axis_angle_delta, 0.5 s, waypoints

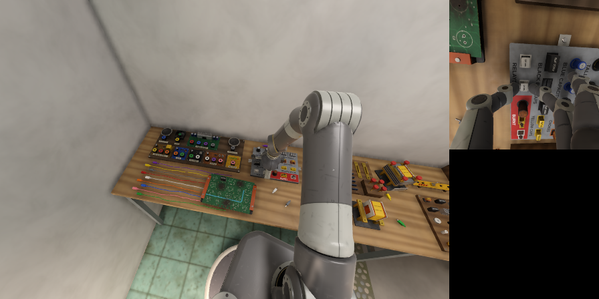R 564 194 42, 5 1 -100, 96 27 5, 17, tips 0 -21 175, 30 94 177, 0 19 178, -30 93 177. Base. Head 26 53. Camera 6 189 929, 53 26 -80, 44 -90 0

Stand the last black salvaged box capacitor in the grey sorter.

position: -0.9 1.1 4.4; rotation: 0.42 -0.91 -0.07 0.6; gripper: 1.9; thumb: 0.0 -0.1 0.0; index: 0.0 1.9 -1.1; middle: 0.0 0.0 0.0; ring: 0.0 1.7 -0.9
base: 0.0 0.0 0.0
head: -0.1 0.0
